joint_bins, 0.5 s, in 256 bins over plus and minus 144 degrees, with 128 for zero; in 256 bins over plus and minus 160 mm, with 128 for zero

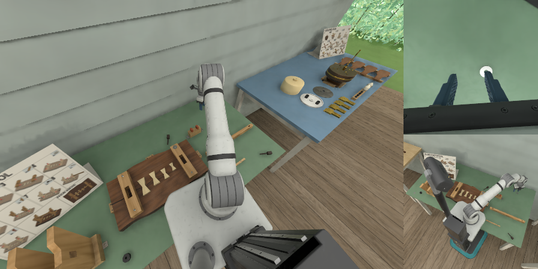R joints 22 62 67 0 50 -60, 692 -254 50, 0 0 -100, 62 -79 0, 45. Torso joints 535. Base. Camera -11 116 777, 52 -27 -81, -46 -89 0

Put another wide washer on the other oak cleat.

129 131 122 128 131 127 105 128 128 128 128
